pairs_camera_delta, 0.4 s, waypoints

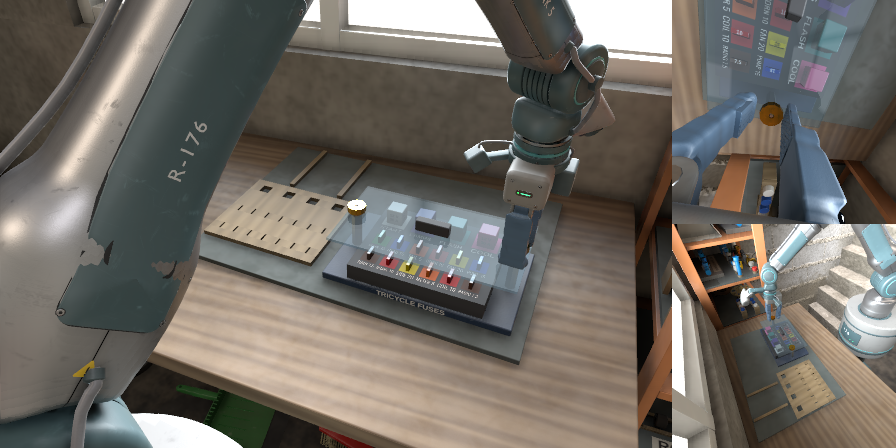R 253 20 724, 9 73 68, 48 -63 62, 35. Base. Camera 559, -4 -80 -60

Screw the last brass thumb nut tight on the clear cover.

position x=-13 y=+0 z=+0 rotation rx=-1.7 ry=-40.1 rz=-30.4 | base forward=+0 left=+0 turn_left=+0.0
